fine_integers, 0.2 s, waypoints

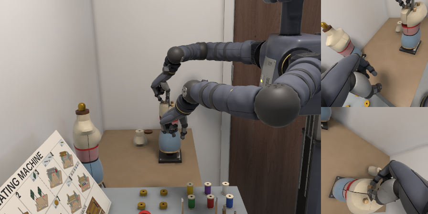R 513 -208 299, -22 -14 -97, 92 -35 -16, 2, tips 15 32 124, 17 55 126, 6 44 68, -10 41 60, -22 40 55. L 460 121 262, -15 -21 -97, -82 57 0, 10, tips 14 -29 124, 15 -65 126, 6 -44 74, -10 -40 66, -21 -39 60. Base. Camera 488 1152 680, 3 -96 -29, -100 -2 -3
51338,-20810,29885,-25312,-17845,4124,217,1522,3235,12405,1655,5537,12600,629,4367,6797,-972,4087,6027,-2153,3969,5457,46013,12102,26229,13422,-25759,1703,1050,1439,-2912,12436,1485,-6550,12578,648,-4374,7376,-986,-4044,6605,-2113,-3926,5978,0,0,0

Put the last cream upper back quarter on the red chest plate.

51282,-20727,29665,-25375,-17872,4199,0,1536,3662,12293,1720,5063,12458,630,4366,6720,-982,4084,6033,-2118,3972,5465,46000,12095,26236,13422,-25761,1702,1037,1446,-2945,12437,1470,-6520,12570,626,-4402,7366,-989,-4047,6575,-2174,-3911,5912,5,-1,3
